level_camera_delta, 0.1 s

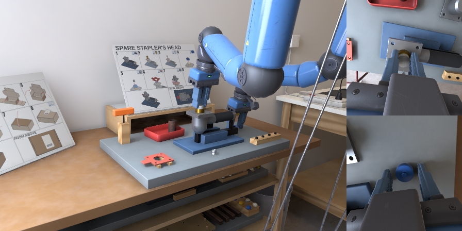R 266 372 1202, -11 98 16, 83 0 55, 50. L 96 235 1016, -11 98 17, 83 -1 55, 23. Base. Camera 419, 1 27 96, 100 -2 0

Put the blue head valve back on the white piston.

R500500500500500500460 L500501500500500500477 B500500500
